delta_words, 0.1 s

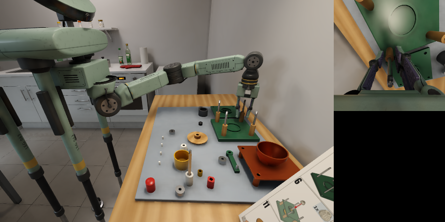R 353 354 651, 0 100 0, -90 0 44, 30. Base. Camera 429, -2 45 89, 100 4 0

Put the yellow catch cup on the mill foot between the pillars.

R up 2 B500500500
